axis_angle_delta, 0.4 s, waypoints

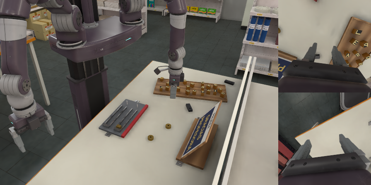R 294 -521 173, -1 1 -100, 0 100 1, 94. L 387 146 66, 0 0 -100, -58 81 0, 51. Base. Camera 945 -686 751, -57 59 -57, 73 69 -2

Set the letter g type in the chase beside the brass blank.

right position: 0.0 0.0 0.0; rotation: -0.99 0.10 0.03 0.1
left position: 1.9 10.2 -0.5; rotation: 0.00 0.01 1.00 34.2
base: 0.0 0.0 0.0
